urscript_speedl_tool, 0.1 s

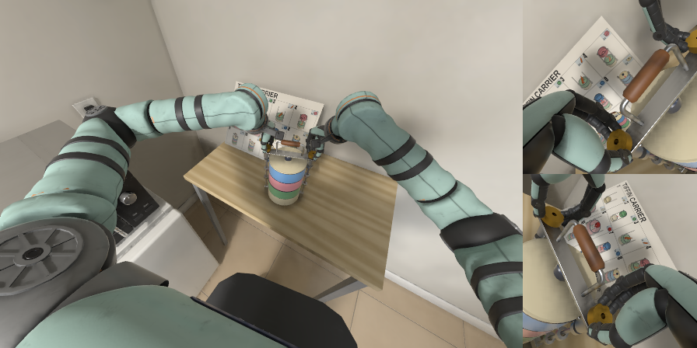R 153 357 393, 0 100 1, -19 -1 98, 20, tips 14 22 104, 20 54 105, 5 55 105. L 13 358 427, 0 100 0, -36 0 -93, 21, tips 14 -21 104, 19 -55 105, 6 -55 105. Base. Head 20 47. Camera 592, -1 76 66, 100 1 0

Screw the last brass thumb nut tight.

speedl(in_tool([0.000, -0.001, 0.019, 0.01, 0.00, 0.17]), a=5) # right
rq_move(240) # right
set_thumb([0.000, 0.000, 0.000]) # right
set_index([0.000, 0.000, 0.000]) # right
set_middle([0.000, 0.000, 0.000]) # right
speedl(in_tool([0.001, 0.000, 0.019, -0.01, 0.01, 0.14]), a=5) # left
rq_move(238) # left
set_thumb([0.000, 0.000, 0.000]) # left
set_index([0.000, 0.000, 0.000]) # left
set_middle([0.000, 0.000, 0.000]) # left
set_base([0.000, 0.000, 0.00])
set_head([0.00, 0.00])
